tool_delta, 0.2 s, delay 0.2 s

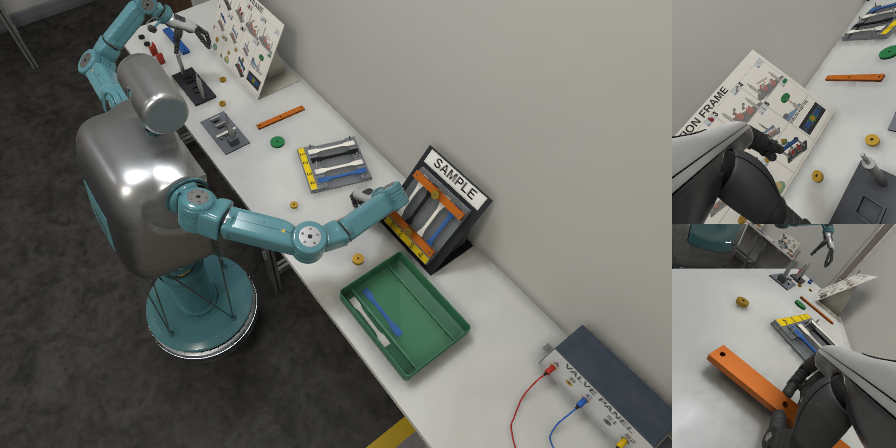R 73 1265 888, -9 100 -2, -53 -3 85, 9, tips 17 30 107, 18 62 108, 7 44 64. L -533 1109 1523, 0 100 0, -96 0 -28, 96, tips 15 12 123, 21 -106 124, 4 -106 125. Base. Camera 1281, 0 83 56, 100 0 0

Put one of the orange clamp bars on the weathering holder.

R488525463497499535491t500504498i501493497m500500500 L500500500 B500500500
